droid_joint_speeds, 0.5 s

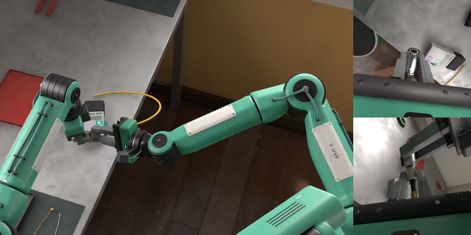R joints 107 1 -107 96 -157 42 26, 618 262 132, 66 69 -30, 43 -2 90, 20. L joints 105 51 -88 90 104 -99 -51, 622 311 137, 1 -10 -99, 100 -3 1, 22. Torso joints 479. Camera -179 367 1345, 53 -22 -82, -33 -94 4

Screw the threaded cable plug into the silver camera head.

[0.17, -0.02, -0.07, -0.10, 0.64, -0.29, -0.07, 0.92, 0.00, 0.00, 0.00, 0.00, 0.00, 0.00, 0.00, 1.00, 0.001]
